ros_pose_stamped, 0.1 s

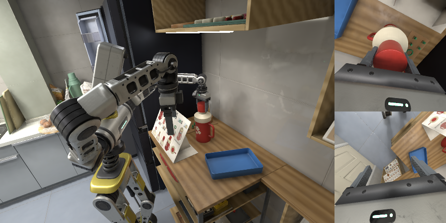R 373 -153 1316, 0 0 -100, 0 100 0, 110. L 512 407 1080, 0 0 -100, -64 77 0, 68. Base. Camera 451 -673 1630, -15 88 -46, 99 11 -12
right_pose: {position: {x: 0.3730, y: -0.1530, z: 1.3164}, orientation: {x: 0.000, y: -1.000, z: 0.000, w: 0.000}}
right_gripper: {position: 0.1100}
left_pose: {position: {x: 0.5122, y: 0.4070, z: 1.0801}, orientation: {x: 0.343, y: -0.939, z: -0.001, w: 0.000}}
left_gripper: {position: 0.0679}
base: {forward: 0.0000, left: 0.0000, turn_left: 0.000}

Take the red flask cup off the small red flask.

left_pose: {position: {x: 0.5125, y: 0.4064, z: 1.1053}, orientation: {x: 0.347, y: -0.938, z: -0.001, w: 0.000}}
left_gripper: {position: 0.0579}
